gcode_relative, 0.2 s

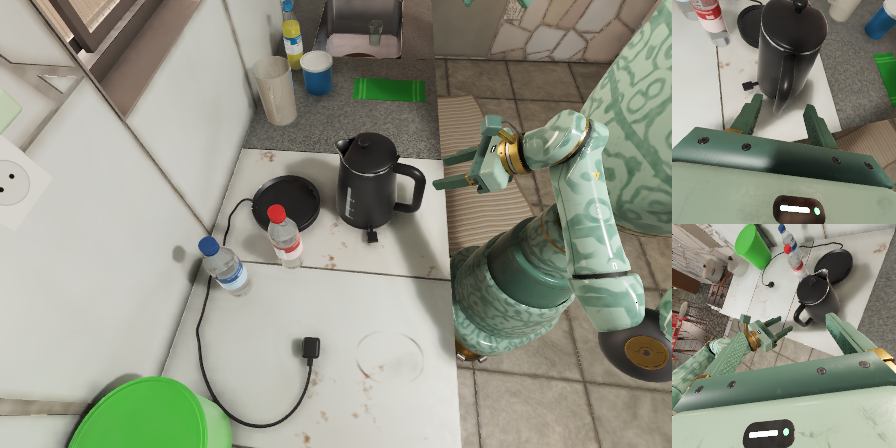R 390 -88 451, 47 61 -64, 51 -78 -36, 110. L 421 79 212, 68 -25 -69, -35 -94 0, 58. Camera 566 522 724, 10 -51 -86, -99 -12 -4

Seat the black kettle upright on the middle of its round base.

T2 G91 G1 X1.6 Y-1.7 Z-15.3 A0.0 B0.0 C0.4 S58.0
